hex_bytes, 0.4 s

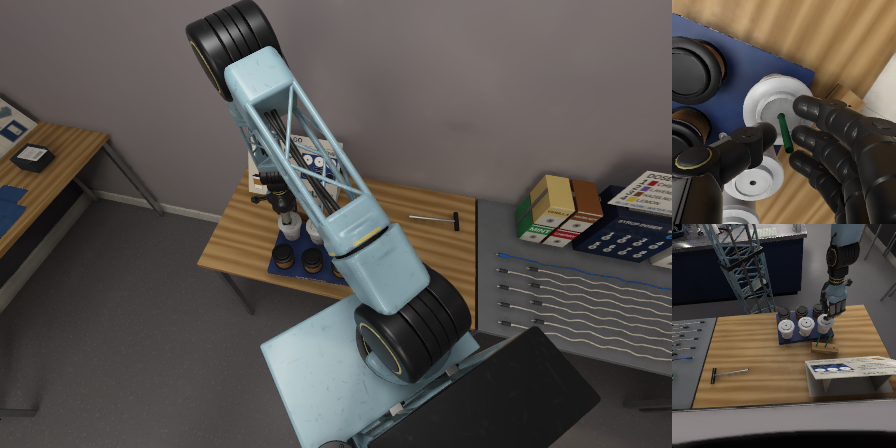R -186 982 671, 0 99 12, -17 -12 98, 13, tips 0 -19 176, 30 17 178, 0 17 178, -30 17 178. Base. Camera 1176, 0 84 54, 100 0 0

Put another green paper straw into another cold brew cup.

7F5841621800800800E098007D280180082880080082580080082F801800800800
